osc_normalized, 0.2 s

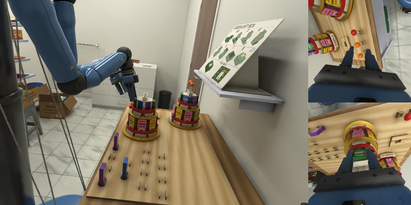R 425 127 208, 27 -6 -96, 20 98 0, 43. L 384 408 152, 46 -35 -81, -59 56 -58, 36. Base. Camera 339 -821 523, 20 92 -33, 98 -17 11

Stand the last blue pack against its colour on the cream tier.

[-0.008, -0.037, 0.140, 0.000, 0.000, 0.000, 0.08, 0.000, 0.000, 0.000, 0.000, 0.000, 0.000, 0.24, 0.000, 0.000, 0.000]
